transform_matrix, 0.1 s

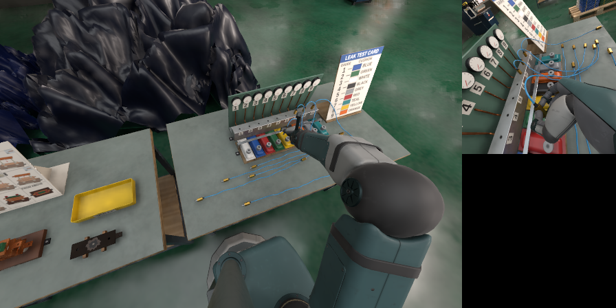R 380 614 956, -22 81 -54, 88 -8 -47, 0, tips 16 39 106, 18 63 106, 7 45 62. Base. Head 70 60. Camera -37 236 1565, 17 47 -87, 94 -34 0
matrix: 0.425 0.877 -0.222 0.380 0.581 -0.077 0.810 0.614 0.694 -0.474 -0.543 0.956; gripper: 0.000; thumb: 0.016 0.039 0.106; index: 0.018 0.063 0.106; middle: 0.007 0.045 0.062
base: 0.000 0.000 0.000
head: 1.226 1.046

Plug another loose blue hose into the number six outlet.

matrix: 0.299 0.935 -0.188 0.406 0.515 0.008 0.857 0.643 0.803 -0.353 -0.480 0.956; thumb: 0.020 0.056 0.093; index: 0.021 0.046 0.097
base: 0.000 0.000 0.001
